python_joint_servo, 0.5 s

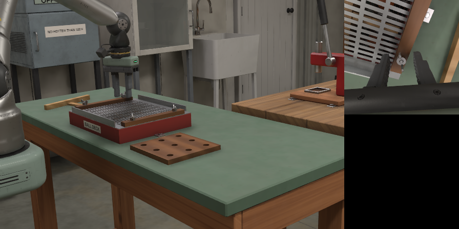R joints -60 43 -53 100 40 58 148, 525 198 68, 0 0 -100, -39 92 0, 36. Torso joints 505. Base. Camera -276 -1129 369, 58 78 -24, 79 -61 -5
arm.servo_j([-1.039, 0.750, -0.926, 1.748, 0.699, 1.014, 2.583])
arm.gripper.move(0.036)
torso.move(0.505)
base.move(0.000, 0.000, 0.000)

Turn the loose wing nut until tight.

arm.servo_j([-1.000, 0.717, -0.859, 1.748, 0.640, 0.986, 2.342])
arm.gripper.move(0.038)
